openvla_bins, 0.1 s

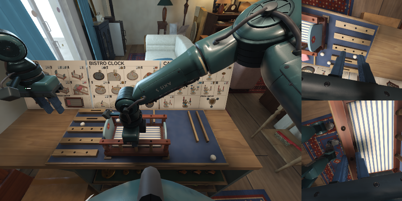R -61 157 464, 0 75 66, 0 -66 75, 17. L -329 31 410, 0 75 66, -100 0 0, 28. Base. Head 0 41. Camera 560, 0 -75 -66

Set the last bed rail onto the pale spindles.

128 129 129 128 128 128 0 128 128 128 128 128 128 64 128 128 128 128 128
